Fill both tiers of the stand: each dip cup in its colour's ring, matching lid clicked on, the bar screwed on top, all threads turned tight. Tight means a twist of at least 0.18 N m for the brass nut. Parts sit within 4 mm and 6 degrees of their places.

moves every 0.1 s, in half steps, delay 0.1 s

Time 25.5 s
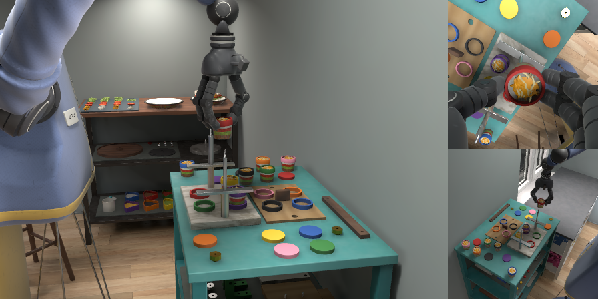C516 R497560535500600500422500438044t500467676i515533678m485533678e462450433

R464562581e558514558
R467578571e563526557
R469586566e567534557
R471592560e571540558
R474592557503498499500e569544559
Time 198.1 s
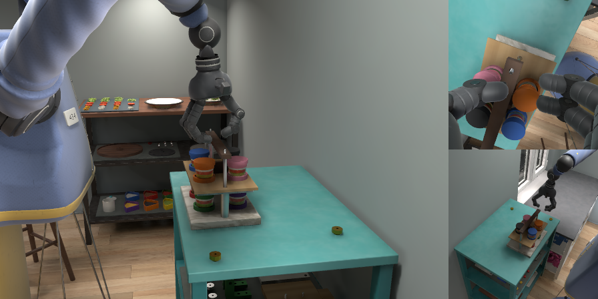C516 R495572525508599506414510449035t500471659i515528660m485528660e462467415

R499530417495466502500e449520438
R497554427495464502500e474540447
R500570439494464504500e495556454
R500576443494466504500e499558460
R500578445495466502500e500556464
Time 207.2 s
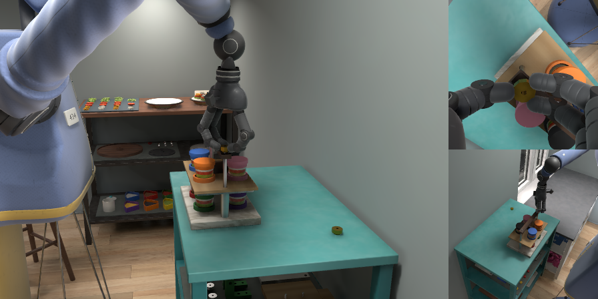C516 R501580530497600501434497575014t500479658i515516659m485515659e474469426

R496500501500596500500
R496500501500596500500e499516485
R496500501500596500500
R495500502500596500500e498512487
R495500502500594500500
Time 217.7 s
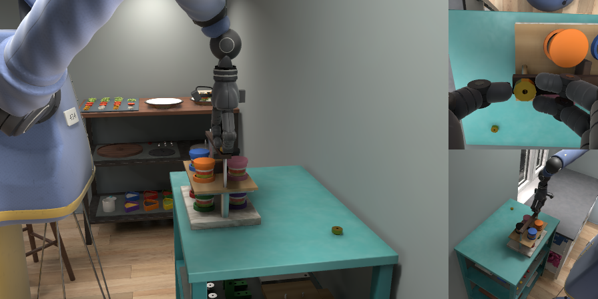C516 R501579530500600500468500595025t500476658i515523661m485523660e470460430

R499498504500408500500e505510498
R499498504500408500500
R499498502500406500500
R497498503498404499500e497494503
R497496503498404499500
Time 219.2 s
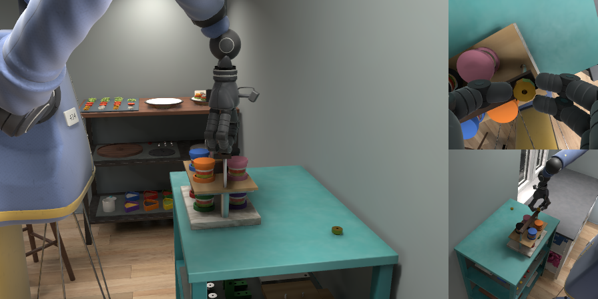C516 R501579531500600500484500401025t500476658i515523661m485523660e467455432

R497498503500404500500
R497498501500406500500e496496501
R497498501500406500500
R495496502500404500500e494494500
R496498501500404500500
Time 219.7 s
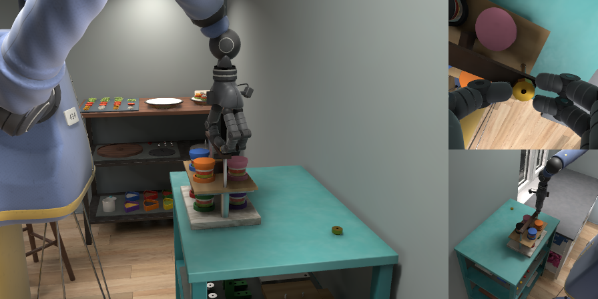C516 R500579531500600501567500426025t500475658i515523661m485523660e466453433

R496498499500404500500e492494499
R498498499500416500500t500506501i500494500m500495500
R497496501500448500500
Rt500501500i500494499m500495499
Ri500499499m500499499
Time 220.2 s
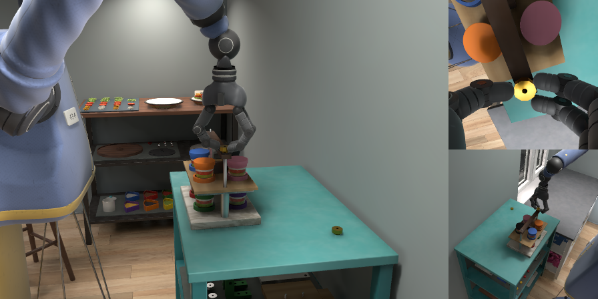C516 R500579530500600501599500484019t500478660i515520661m485520661e464452433

R499498502498516499500t500503498i500497498m500497499
R497498503498552499500t500507496i500495497m500496498
R497498503500582500500t500509496i500493497m500494498e504510493
R499498504501594498500
R499498502501596498500i500493497m500494497e504512493
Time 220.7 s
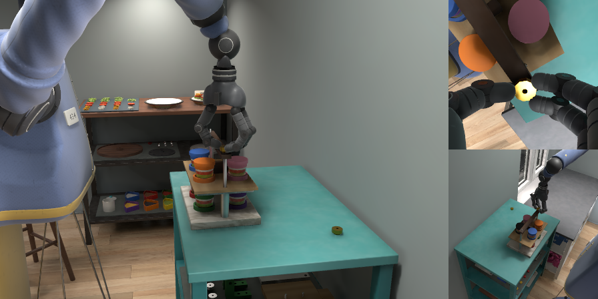C516 R500579530500600500583500444016t500479658i515518660m485518660e465453433

R499498502500596500500t500508497
R499498502500596500500e508512494
R499498502500596500500
R499498502500598500500e506512494
R499498502500598500500
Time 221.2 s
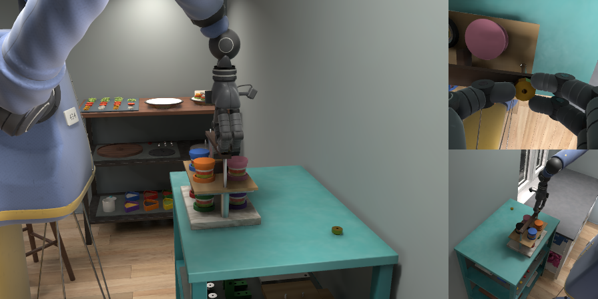C516 R501579531500600500509500400016t500480658i515518660m485518660e467455433

R499498502501598498500e504512493
R499498502501596498500
R498498499500596500500e506512494
R498498499500596500500
R498498499500596500500e503512491
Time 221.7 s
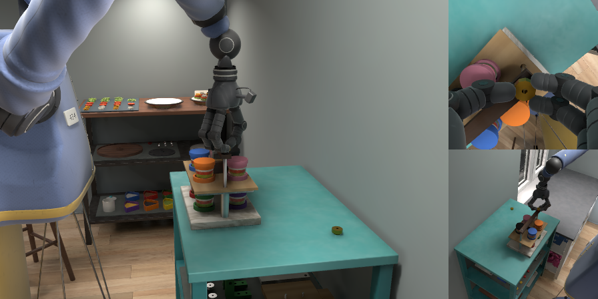C516 R501579531500600500427500432016t500480658i515518660m485518660e469458432

R498498499500596500500
R498498499498596499500
R498498499499598497500e505512491
R498498499501598498500
R496498499500596500500e504512489
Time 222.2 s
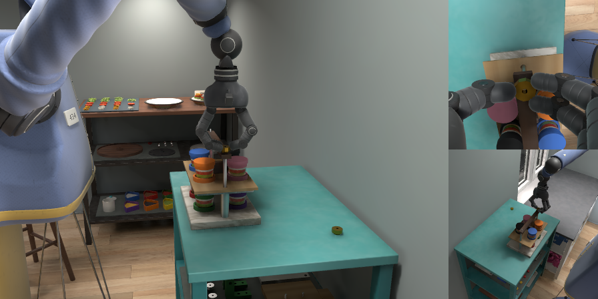C516 R501579530500600499401500515016t500480658i515518660m485518660e470460430

R496498499500596500500
R496498501500596500500e503512492
R496498501501596498500
R496498501499596497500e504512493
R496498501500596500500
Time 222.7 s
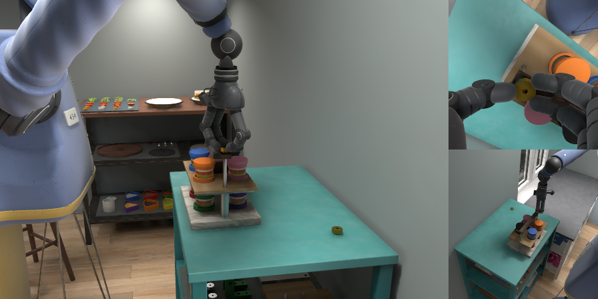C516 R501579530500600500450500587016t500480658i515518660m485518660e471463429

R496498501500596500500e503512491
R496498501500596500500
R495498502498598499500e504510495
R497498503500596500500
R497498503501596498500e502510494
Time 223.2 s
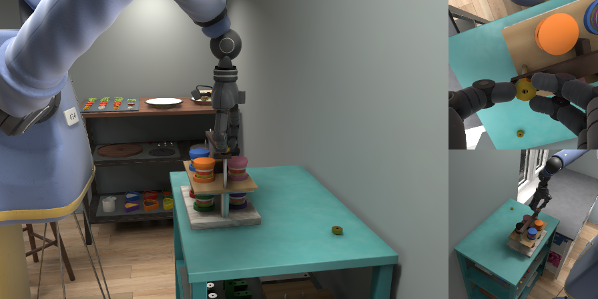C516 R501579530499600500537500593016t500480658i515519660m485519660e472465428

R497498503500596500500
R497498503498596499500e505508498
R497498503498590499500
R497498503500556500500
R497498501500520500500
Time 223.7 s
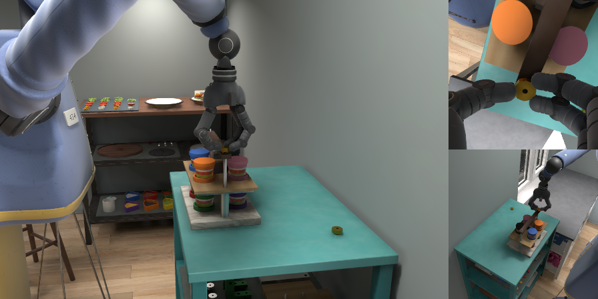C516 R500579530500600500594500534016t500480658i515519660m485519660e473467427

hold
hold
R499498502500498500500t500505498i500494497m500494497
R499498502500496500500t500502499i500498499m500498499
R497498501500494500500t500499500i500501500m500501500e497498497
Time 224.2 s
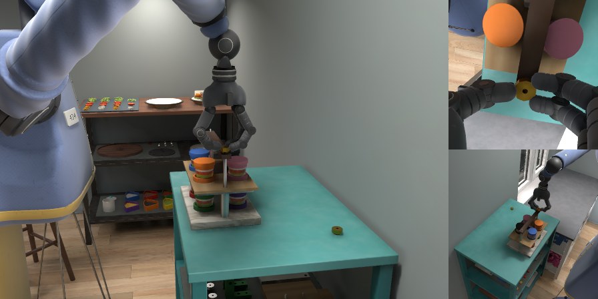C516 R500579530500600501595500531016t500480658i515519660m485518660e473467427

R497498501500486500500t500498500i500502500m500503500
R499498502500456500500t500497500i500504500m500504500
R499498502500422500500t500497500i500504500m500504500e496498499
R497498501500408500500
R497496501500404500500t500498500e496496501
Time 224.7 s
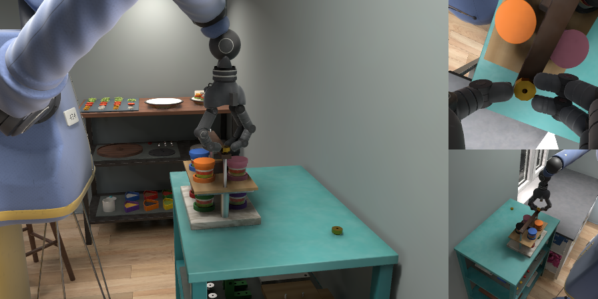C516 R501580530500600501575500567024t500476659i515523660m485522660e472466427

R499496502498404499500t500499500
R499496502498404499500e497494501
R499498502500404500500
R499498502500404500500e494496498
R499498502500404500500
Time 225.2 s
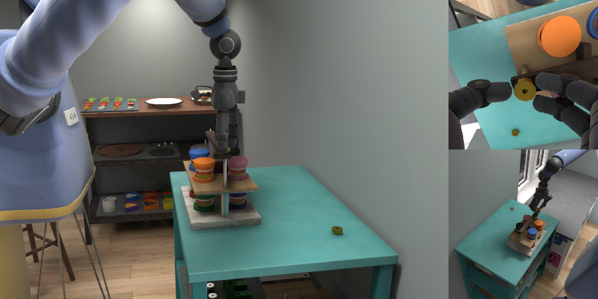C516 R501579530500600500495500600026t500475658i515524661m485523660e471464428

R499496504500404500500e496494505
R499498504499406502500
R497498501500404500500e495494502
R497498501500404500500
R497496503500404500500e495492502
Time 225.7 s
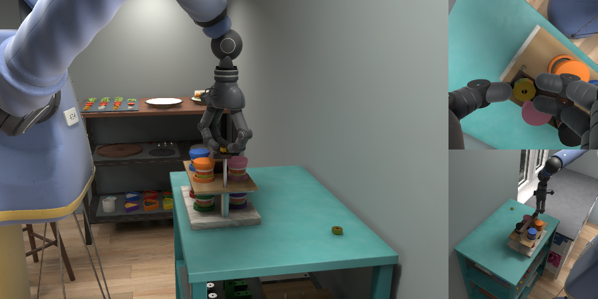C516 R501580530499600500419499559026t500475658i515524661m485523660e470461430

R499498504500404500500
R499498504500404500500e497494503
R499498504500404500500
R497496503500404500500e495494502
R497496503500404500500
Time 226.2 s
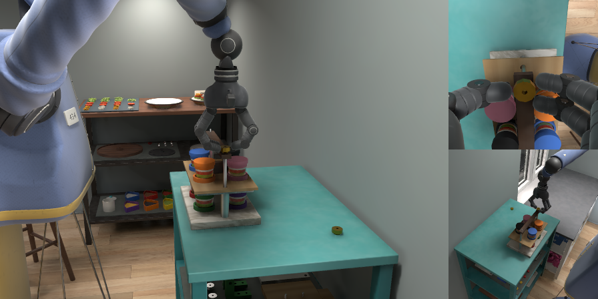C516 R501580530499600500404499473026t500475658i515524661m485523660e469458431

R497496503500404500500e494494500
R497498503500406500500
R495498502500404500500e494496498
R495498502500404500500
R497498503500404500500e494494498
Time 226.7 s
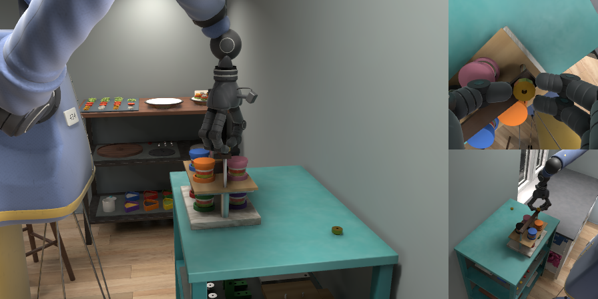C516 R501579530500600500461500408026t500475658i515524661m485523660e468456432

R497498503500404500500
R495496502500404500500e492494497
R496496501500404500500
R496498501500406500500e493496496
R497498501500404500500
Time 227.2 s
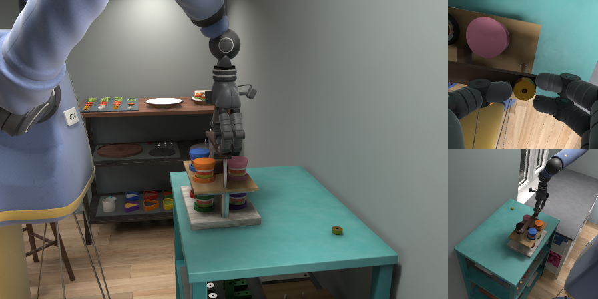C516 R500579531500600500547500412026t500475658i515524661m485523660e466454433

R497498501500404500500e494496498
R497498501500404500500
R496498501500408500500t500503500i500497499m500497500e494496498
R497496501500436500500t500505500i500494499m500495500
R497496501500470500500t500505500m500495500
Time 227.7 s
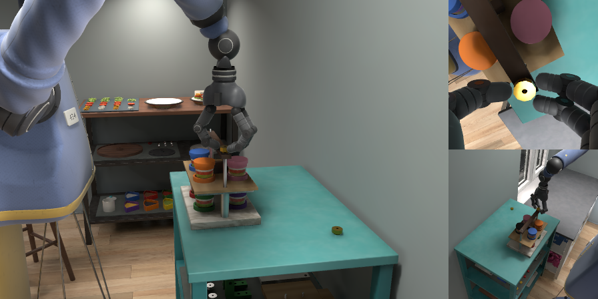C516 R500580530500600501598500478023t500476658i515522660m485522660e465452434

R497498501500494500500t500499500i500495500m500495500
R497498501500506500500t500499500i500499500m500499500
R499498504500536500500t500503498i500497499m500498499
R497498503500572500500t500507496i500495497m500496497e505508498
R497498503500592500500t500509496i500494497m500494497
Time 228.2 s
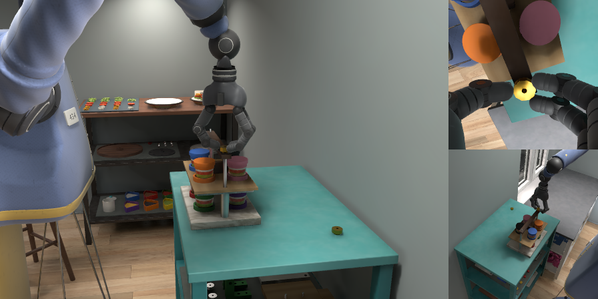C516 R500579530500600501594500467019t500478658i515518660m485519660e465453433

R497498503500596500500e506510496
R499498502500596500500i500493497m500493497
R499498502498598499500t500507497
R499498502498598499500e506512494
R499498502501596498500
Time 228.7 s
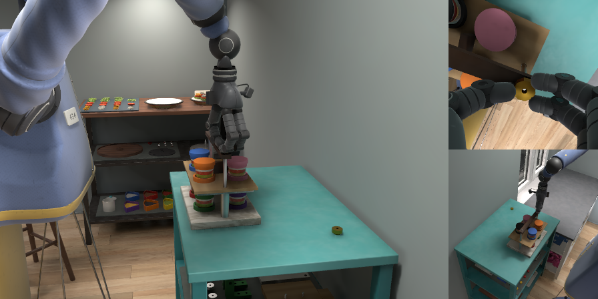C516 R501579531500600500533500406016t500480658i515518660m485518660e467455433

R499498502501596498500e505510491
R499498502500598500500
R499498502500596500500e506510494
R499498502500596500500
R498498499501596498500e504514495
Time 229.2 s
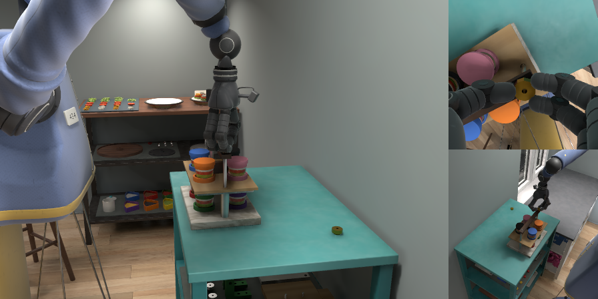C516 R501579531500600500447500415016t500480658i515518660m485518660e469457432

R498498499501596498500
R498498499500596500500e504512493
R498498499500598500500
R498498499498598499500e506512494
R498498499500596500500
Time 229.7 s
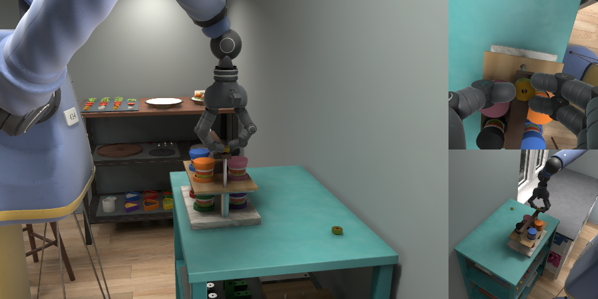C516 R501579530500600500401500489016t500480658i515518660m485518660e470460431

R498498499500596500500e505512491
R498498499500596500500
R496498501498596499500e504510493
R496498501499596497500
R496498501501596498500e501512490
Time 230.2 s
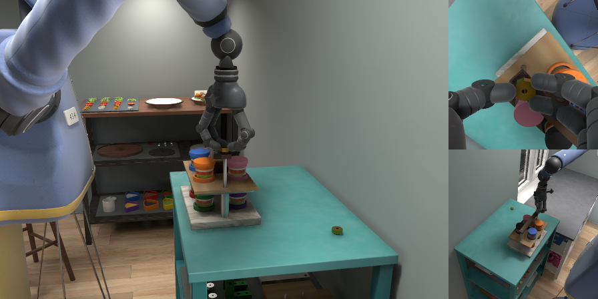C516 R501579530499600500429500571016t500480658i515518660m485518660e471462430

R496498501500596500500
R496500501500598500500e503512492
R496500501500598500500
R496498501500596500500e503512491
R496498501500596500500
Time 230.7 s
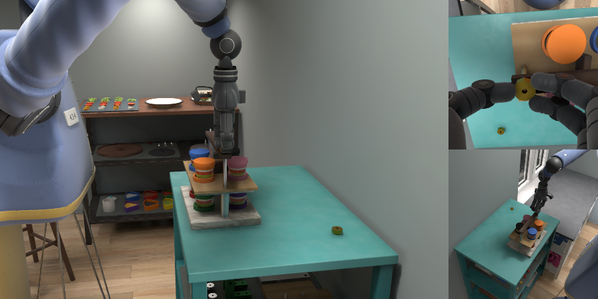C516 R501580530499600501512499599016t500480658i515518660m485518660e472464428

R495500502498596499500t500506498i500493496e506510496
R497500503498596499500
R497500503500598500500e504510495
R497500503501596498500
R497498501500572500500
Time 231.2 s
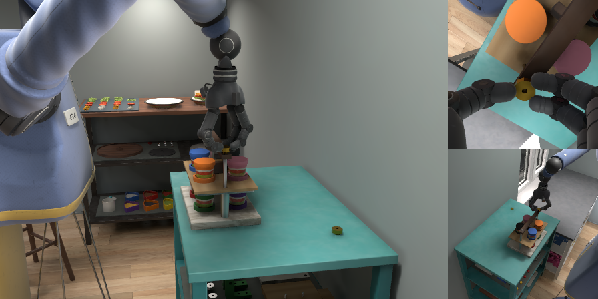C516 R500580530500600501585500552016t500480658i515518660m485518660e473466427

R497498501500532500500
hold
hold
R497498501500496500500t500504498i500495497m500495498
R497498501500494500500t500501499i500498499m500499499
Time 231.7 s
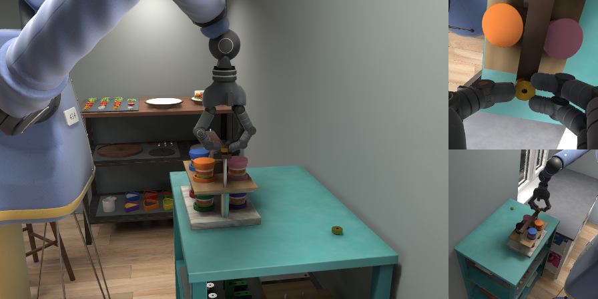C516 R500580530500600501595500531016t500480658i515518660m485518660e473467427

R497498501500494500500t500499500i500501500m500501500
R497498501500488500500t500498500i500502500m500503500
R497498501500456500500t500496500i500504500m500504500e496498501
R497498501500422500500m500504500
R497498501500406500500i500503500e496496501
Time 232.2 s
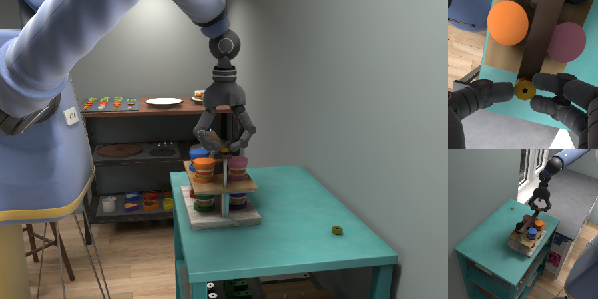C516 R500580530500600501585500553022t500476658i515521660m485521660e473466427

R499498502500404500500
R499496502500406500500m500501500e496494501
R499496502498406499500t500500501
R499496502498404499500e495494502
R499498502500404500500
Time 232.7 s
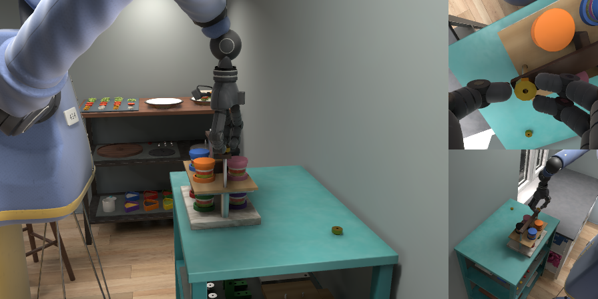C516 R501580530500600500512500599026t500475658i515523660m485523660e472464429

R499498502500406500500e496496499
R499498502500406500500
R499498504500404500500e497492503
R499498504500404500500
R499496504500406500500e495494502
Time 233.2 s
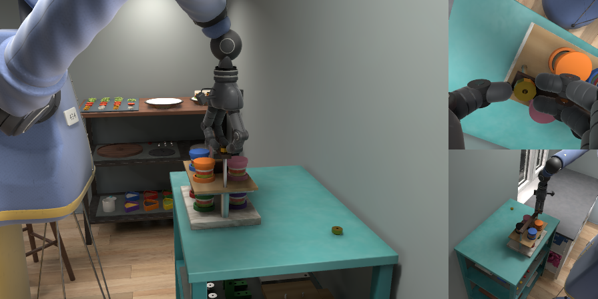C516 R501580530500600500431500572026t500475659i515523660m485523660e471461430

R497496503500404500500
R497496503498404499500e497494503
R497498503498404499500
R499498504500404500500e495494502
R497498503500404500500
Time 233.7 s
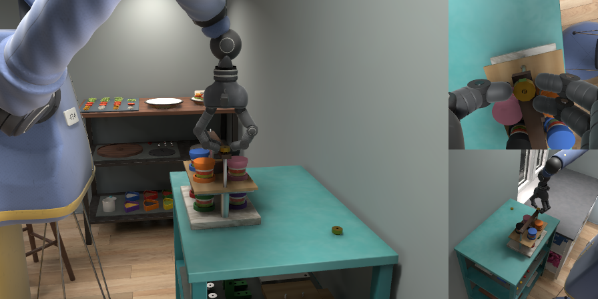C516 R501580530500600499400500492026t500475659i515523660m485523660e470459431

R497498503500404500500e494494500
R497498503500406500500
R497496503500404500500e496496501
R497498503500404500500
R495498502500404500500e494494498
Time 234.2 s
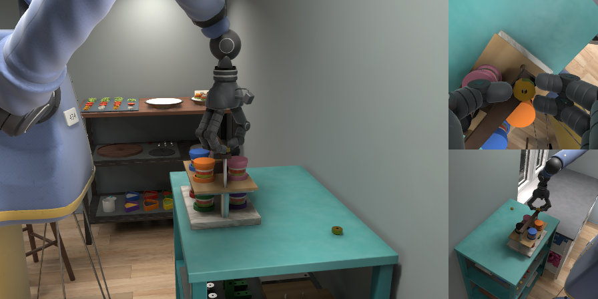C516 R501580531500600500444500417026t500475659i515523660m485523660e468457432

R496498501500406500500
R495496502500404500500e494496500
R497498503500404500500
R497498501500404500500e494496500
R497496501500406500500
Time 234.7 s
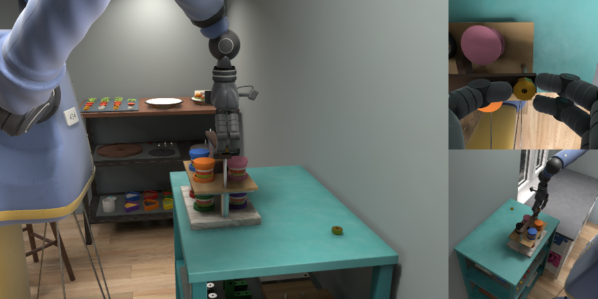C516 R501580531500600500530500405026t500475659i515523660m485523660e467455433

R496496501500406500500e492494499
R496498501500406500500
R496498501500416500500t500505500i500495500m500495500
R497498501500450500500
R499498502500480500500t500505500i500495500m500495500
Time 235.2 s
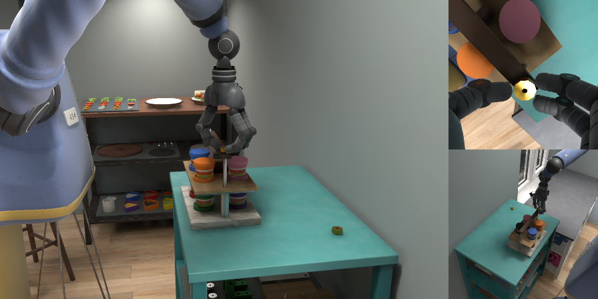C516 R500580530500600501590500456021t500478659i515521660m485521660e465453433

R499498502498498499500t500499500i500495500m500495500
R497498501498516499500t500499499i500499500m500499500e500498500
R497498503500550500500t500505497i500496498m500497498
R497498503500580500500t500511494i500493496m500494496e504510493
R499498502500592500500t500513493i500490494m500490494
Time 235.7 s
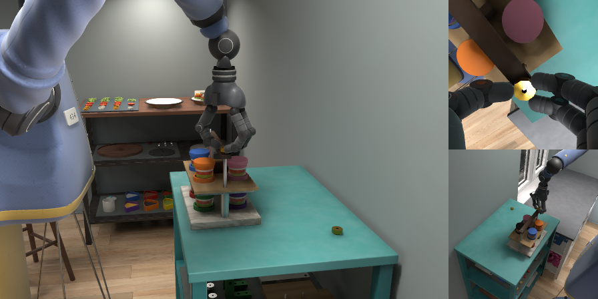C516 R500580531500600500579500439016t500479658i515518660m485518660e466454433

R499496502500596500500t500511494m500491495e504510493
R499496502501596498500t500512494i500489494m500489495
R499496502501598498500e504510493
R499496502500600500500t500512495
R499498502500598500500
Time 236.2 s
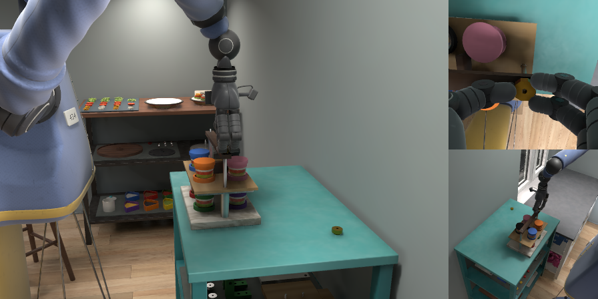C516 R501580531500600500501500400015t500480658i515517660m485517660e468456433

R499498502500598500500e506512494
R499498502501598498500
R498498499499598497500e504512493
R498498499500598500500
R498498499500598500500e505512491
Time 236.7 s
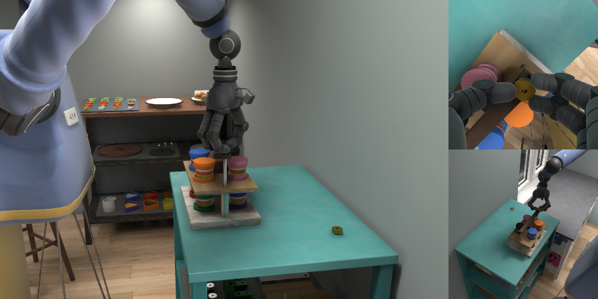C516 R501580531500600499421500438015t500480658i515518660m485518660e469459432

R498498499500598500500
R498498499498600499500e504510493
R498498499499600497500
R498498499499598497500e503512491
R498498499500598500500
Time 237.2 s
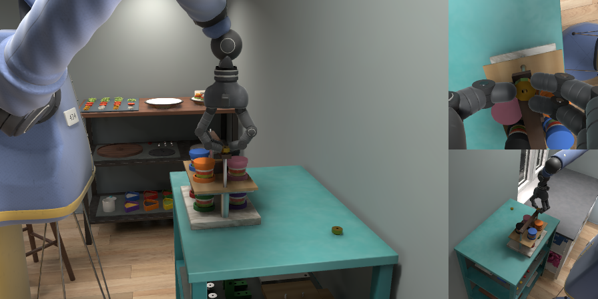C516 R501580530500600499403500525015t500480658i515518661m485518660e470461430

R496498499500600500500e503510491
R496498499500598500500
R496498501499596497500e503510492
R496498501499594497500
R496498501500594500500e503510492
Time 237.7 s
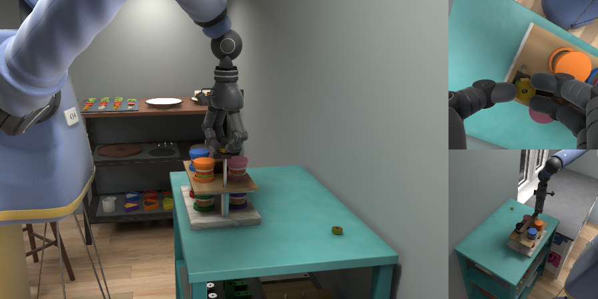C516 R501580530500600500460500592015t500480658i515518661m485518660e471463429

R497498501500594500500i500488493m500487493
R497498501500596500500e504512493
R497500501500574500500
R499500502500538500500
hold
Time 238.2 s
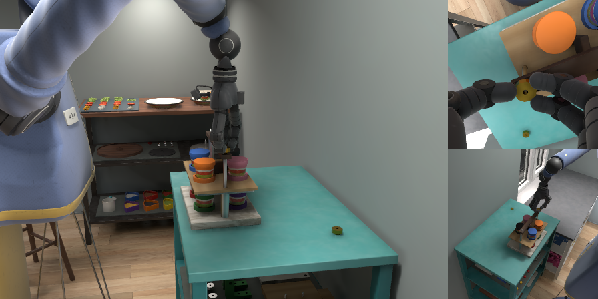C516 R500580530499600501533500594015t500481658i515516661m485521661e472465428

Rt500510496i500490494m500484492
hold
R502498501500520500500
R502500501500554500500e501506496
R502500501500558500500
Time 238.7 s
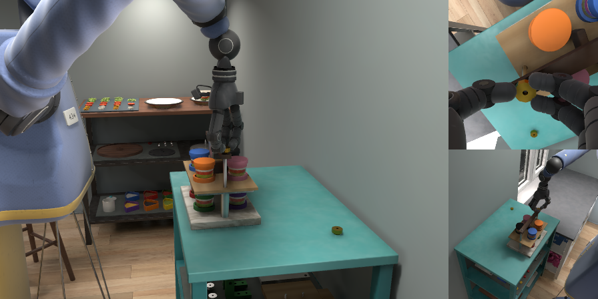C516 R500580530499600501545500589015t500480658i515514660m485521661e472465428

R503498499500532500500
Ri500496496m500483491
R503498497
R503498497500502500500
R503498499t500506497i500498498m500491496
R499496502t500500499i500500501m500499500
R497496501t500498500i500501500m500501500
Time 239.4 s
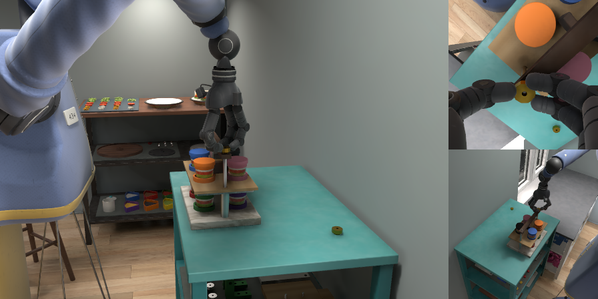C516 R500580531499600500562500578014t500480659i515512658m485521661e473465428

Rt500497500i500503500m500503500
Rt500496500i500504500m500504500
Rt500493500i500513501m500507499
Rt500494500i500516501m500507499
Ri500514501m500502499
